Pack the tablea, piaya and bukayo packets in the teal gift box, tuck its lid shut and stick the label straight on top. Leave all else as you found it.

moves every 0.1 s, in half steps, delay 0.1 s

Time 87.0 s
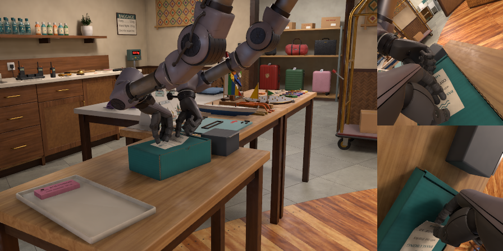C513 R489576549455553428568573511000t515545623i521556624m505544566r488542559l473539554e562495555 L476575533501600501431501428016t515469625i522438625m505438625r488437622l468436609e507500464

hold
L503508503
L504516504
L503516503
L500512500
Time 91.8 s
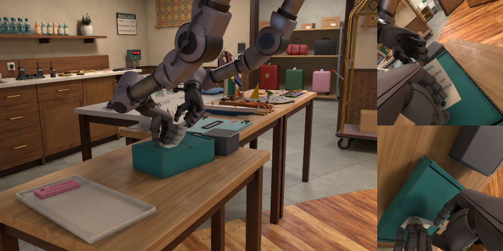C513 R490566551448533421555583499005t515532624i522562625m505544573r489540565l473537559e570498556 L476578535500600501431501428020t513472625i522435626m505438625r488437622l469437609e505499466

R511518509507500496500
R511518512507500496500 L503522494t500500501
R512518510506500495500 Li500501500
R511514512509500495500 Lt500499501
R512512510509500495500 Lt500499500i500502500
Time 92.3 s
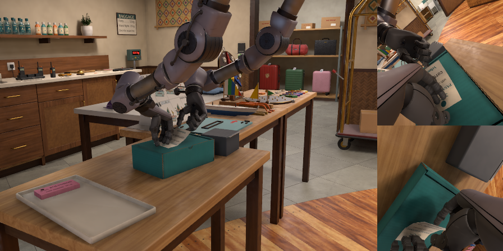C513 R493570553449539423558581503006t515532624i522562625m505544574r489540566l473538559e570498557 L475578535500600501431501428020t514472625i522436626m505437625r488437622l469437609e505499467

R514508509504500496500
R512504510503500497500 Lt500499499i500502499m500497501
R512502510 Lt500498499
R508500506 Lt500497500m500497502
Lm500498502
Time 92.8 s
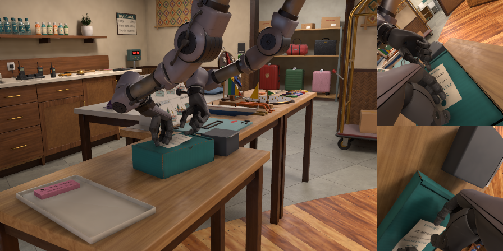C513 R496572556451544425561579507006t515532624i522562625m505544574r489540566l473538559e572499557 L475578535500600501431501428020t514472624i522437625m505437625r488437622l469437609e505499467

Lt500496500i500502500
Lt500496500i500500501
R504500502t500498500i500502500 L506520495
R511494509t500494500i500505500 L506504495t500495500i500499500m500499502
R521488516t500491500i501509500 L509488497
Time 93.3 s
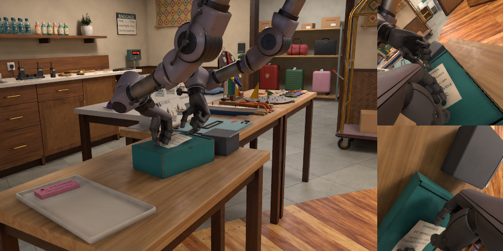C513 R496572557451544425561579507007t515531624i522563625m505544574r489540566l473538559e573499557 L475578535500600501430501428018t514470625i522438626m505436626r488437622l469437609e505499466

R530478526497500503500t500489500i501511500 L517476506499502499500t501499500m500500501
R537468536494500505500t500488500i501511500 L522472518t500502500m500502499
R543460545493500507500t500491500i501509500 L529488528500502500500m500502498
R547454544493500507500 L529508528
R545452542494500505500i500502500 L519518518
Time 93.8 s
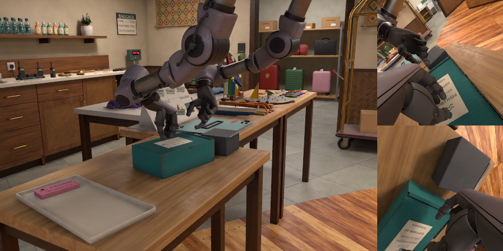C513 R504565565449540424558581504028t515517624i523576625m505544574r489540566l473538559e581501561 L480573538500600501430501429016t515468625i522437625m505437626r488437622l469437609e509500467

R540456539 L508520509
R527464529497500503500 L500520500
R518476516 L499516499
R510488507 L499500499
R503498503 L503488500
